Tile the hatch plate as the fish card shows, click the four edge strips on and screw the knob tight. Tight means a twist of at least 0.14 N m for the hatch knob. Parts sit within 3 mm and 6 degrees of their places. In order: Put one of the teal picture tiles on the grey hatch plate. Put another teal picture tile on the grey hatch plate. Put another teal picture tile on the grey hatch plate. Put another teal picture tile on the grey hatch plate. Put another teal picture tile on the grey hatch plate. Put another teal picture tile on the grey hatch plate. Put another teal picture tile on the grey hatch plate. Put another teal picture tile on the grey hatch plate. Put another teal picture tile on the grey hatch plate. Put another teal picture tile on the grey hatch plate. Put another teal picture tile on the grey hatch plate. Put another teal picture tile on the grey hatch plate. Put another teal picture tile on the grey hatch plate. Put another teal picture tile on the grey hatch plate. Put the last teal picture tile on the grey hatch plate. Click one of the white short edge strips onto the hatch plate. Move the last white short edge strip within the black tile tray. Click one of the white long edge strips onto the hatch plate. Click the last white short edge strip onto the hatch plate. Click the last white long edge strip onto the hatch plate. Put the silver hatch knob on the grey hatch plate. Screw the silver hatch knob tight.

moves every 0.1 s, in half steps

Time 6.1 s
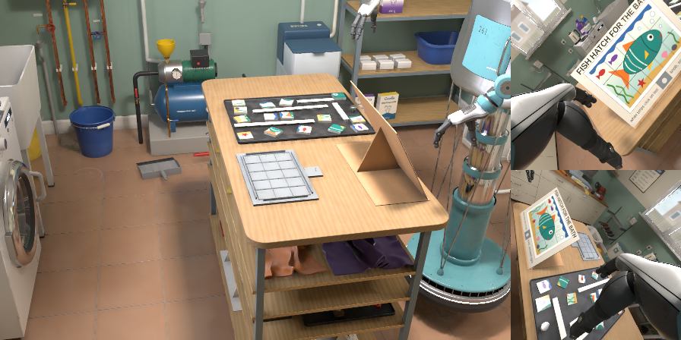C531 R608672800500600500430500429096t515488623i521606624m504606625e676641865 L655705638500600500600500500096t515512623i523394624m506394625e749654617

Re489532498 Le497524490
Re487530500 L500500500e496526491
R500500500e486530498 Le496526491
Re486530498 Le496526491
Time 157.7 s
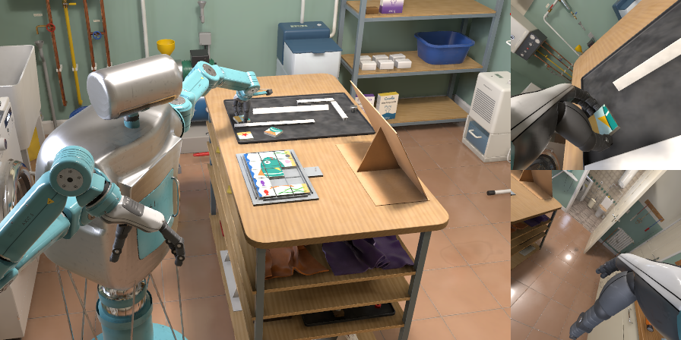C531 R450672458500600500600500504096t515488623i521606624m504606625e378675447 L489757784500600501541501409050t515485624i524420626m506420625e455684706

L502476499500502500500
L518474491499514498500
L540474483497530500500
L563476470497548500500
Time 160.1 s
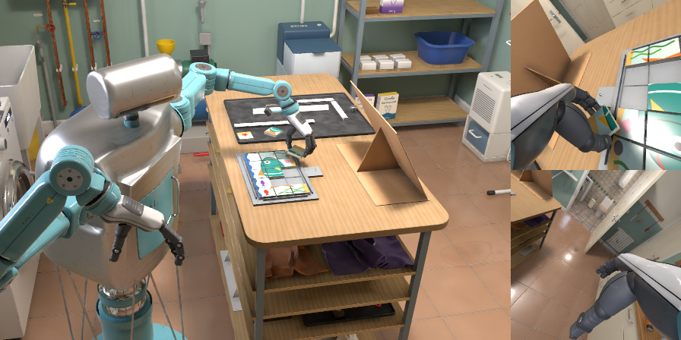C531 R450672458500600500600500504096t515488623i521606624m504606625e378675447 L540748698491599507417488555050t514485624i524420626m507420625e456685706

L485506431500570503500
L482508439502568503500
L481508444502566503500
L482510456501558502500
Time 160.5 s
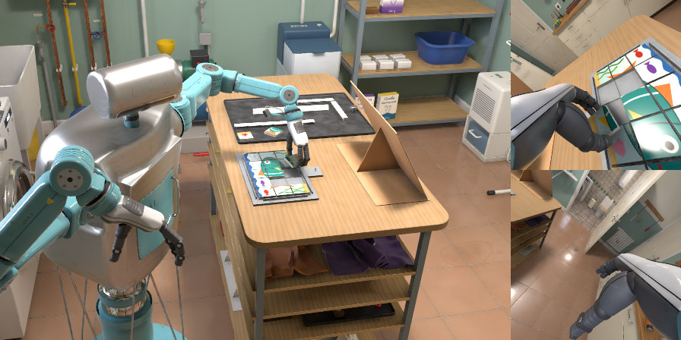C531 R450672458500600500600500504096t515488623i521606624m504606625e378675447 L536749685494599513454486588050t514485624i524420626m507420625e462684705

L485512466501548502500
L489512478501534502500
L493512488500522500500t502489499
L496508495500510500500
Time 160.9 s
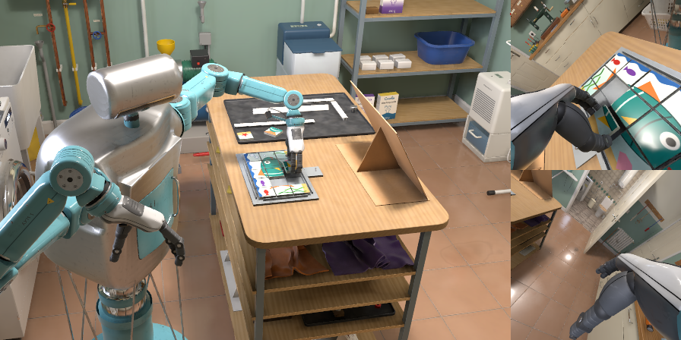C531 R450672458500600500600500504096t515488623i521606624m504606625e378675447 L534752679497599514479485597050t514485624i524420626m507420625e466684704

hold
hold
L500506500
L500514500
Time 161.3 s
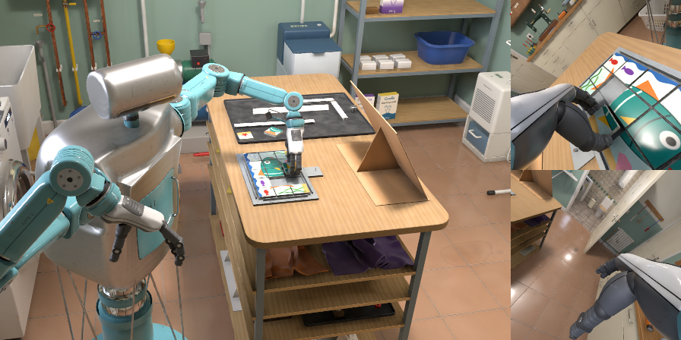C531 R450672458500600500600500504096t515488623i521606624m504606625e378675447 L534753679497599515480485597050t515485624i524420626m507420625e466684704

L498516501
L498512501
L500506500
hold
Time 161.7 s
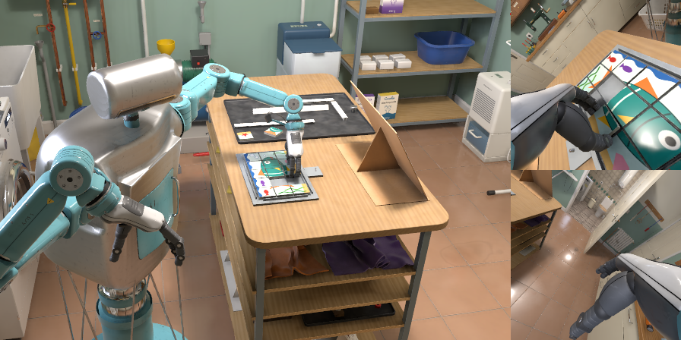C531 R450672458500600500600500504096t515488623i521606624m504606625e378675447 L534755679497599515480485597050t515485624i524420626m507420625e466685704

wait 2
L500502500t500495500i500503500m500503500
Lt499500500i500501500m500501500
L500502500t500501500i500499500m500499500
Lt500501500i500498500m500498500
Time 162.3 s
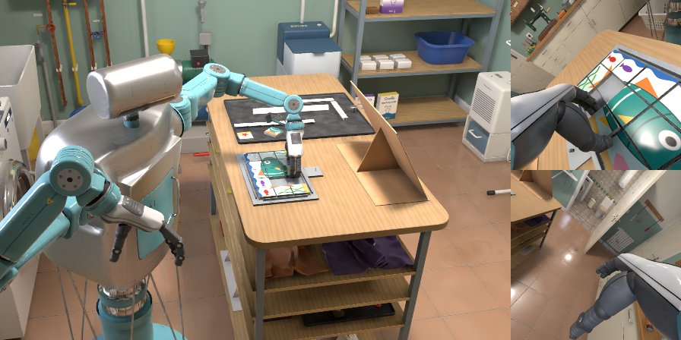C531 R450672458500600500600500504096t515488623i521606624m504606625e378675447 L534755679497599515480485597052t514487624i524420626m507419625e466685704

L500498500t501501500i500497500m500497500
L500494500t500502500i500496500m500497500
L500486500t500506500i500494500m500496500
L500478500500498500500t500505500i500496500
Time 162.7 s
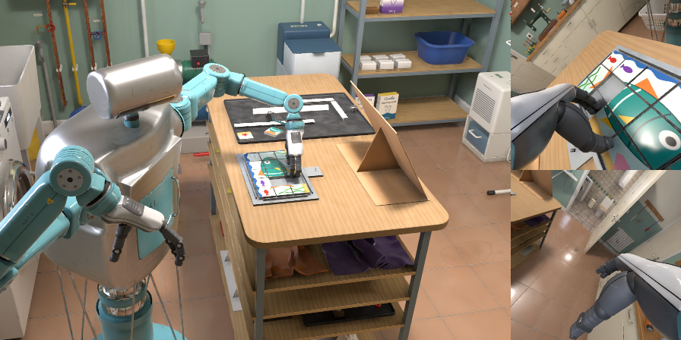C531 R450672458500600500600500504096t515488623i521606624m504606625e378675447 L534754679497599515480485597059t515490624i524415626m507416625e466684704

L504476502500484500500i500498500
L511478504500468500500
L517484512497452500500
L518488521496440498500e471506512
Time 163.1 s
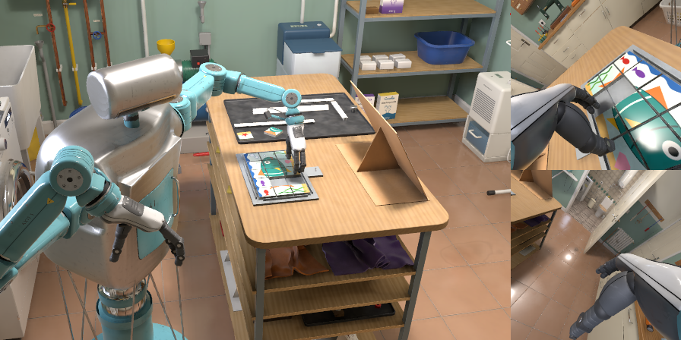C531 R450672458500600500600500504096t515488623i521606624m504606625e378675447 L536750680494599513461486591064t515493624i524413626m507414625e463684705

L517490530498432497500
L516492535498430497500
L515494544498430497500
L512494549498428497500
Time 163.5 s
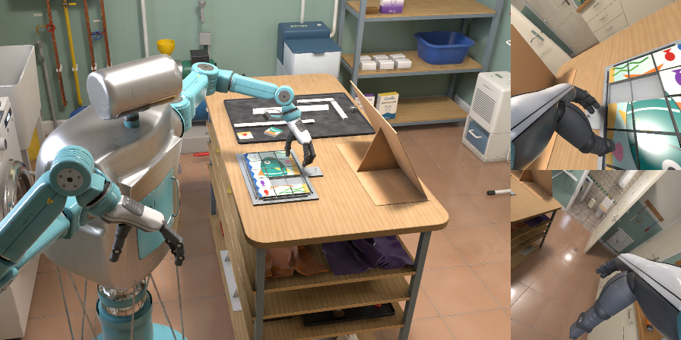C531 R450672458500600500600500504096t515488623i521606624m504606625e378675447 L539748687491599507422488561064t515493624i524413626m507414625e457684706

L506496555498428497500
L503496560498428497500e471496504
L496498565499430496500e468496504
L492498569500430497500e472496503
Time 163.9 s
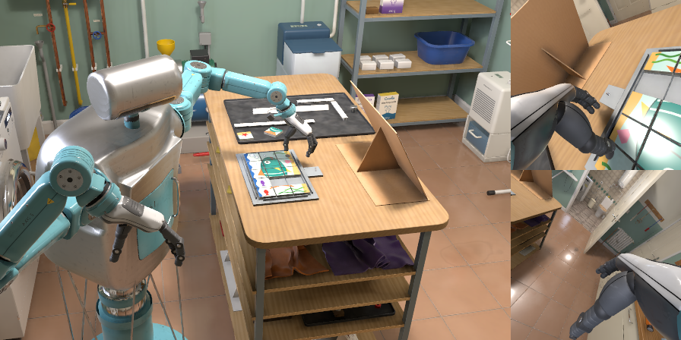C531 R450672458500600500600500504096t515488623i521606624m504606625e378675447 L540747700491600501401491515064t515493624i524413626m507414625e450683707

L483500570500428497500e470494503
L477500572502428496500
L468500574502428496500
L461500574502428496500
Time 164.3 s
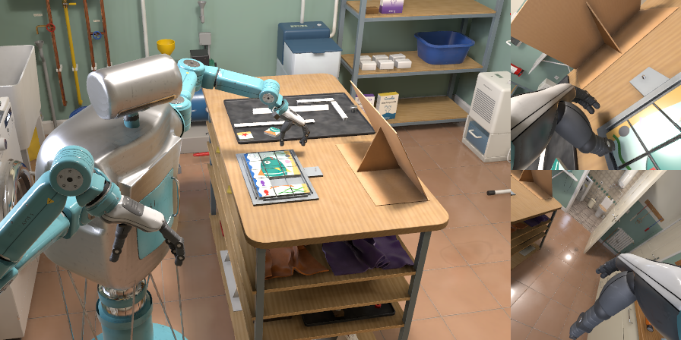C531 R450672458500600500600500504096t515488623i521606624m504606625e378675447 L535747715493600498407493464064t515493624i524413626m507414625e444682708

L453502573502428496500
L447504572503428498500e474504499
L439504568502428499500
L434504565503430498500
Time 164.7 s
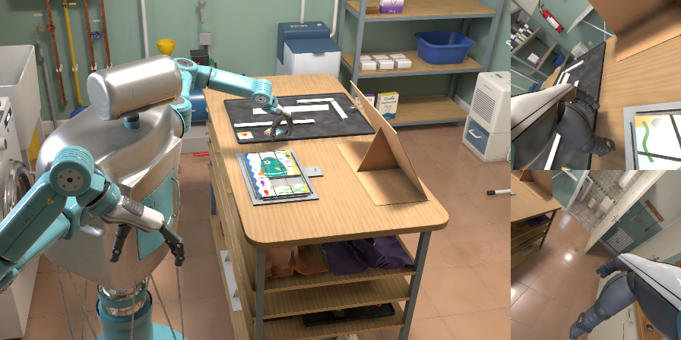C531 R450672458500600500600500504096t515488623i521606624m504606625e378676447 L524748730497600496437495422064t515493624i524413626m507414625e439682708

L426504558503430498500
L420506553504428499500
L415510547503428500500e479504498
L414512539503430500500e479508498
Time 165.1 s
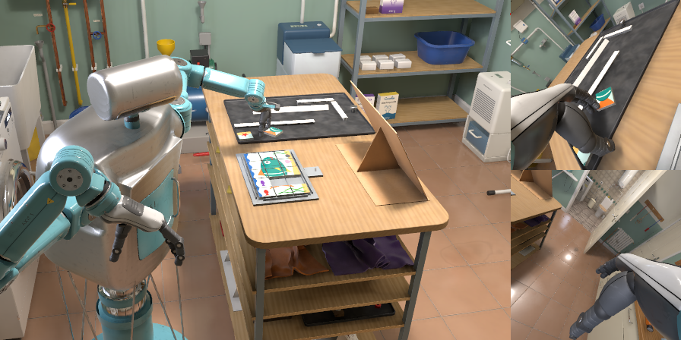C531 R450672458500600500600500504096t515488623i521606624m504606625e378675447 L508749741500600498483498401064t515493624i524413626m507414625e433681707

L422512529503440500500
L436514518503452500500
L456516511501466502500
L472516506501478502500
